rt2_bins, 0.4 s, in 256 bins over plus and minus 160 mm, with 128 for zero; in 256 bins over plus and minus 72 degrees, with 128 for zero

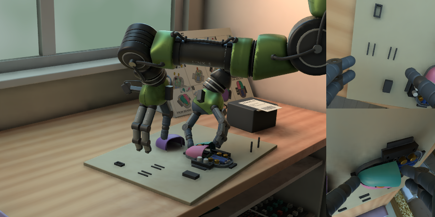R 435 128 43, -31 58 -75, -95 -9 31, 63, tips 0 -39 145, 12 37 147, -12 44 147. L 464 301 92, 0 0 -100, 12 -99 0, 74, tips 0 46 146, 12 -45 147, -12 -45 147. Base. Camera -137 1069 457, 58 -77 -29, -79 -61 3

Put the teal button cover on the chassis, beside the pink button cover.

0 128 126 128 129 130 135 129 128 128 128 128 128 128 128 128 128 128 128 128 128 128 128 106 128 128 128 128 128 128 128 128 128 128 128 128
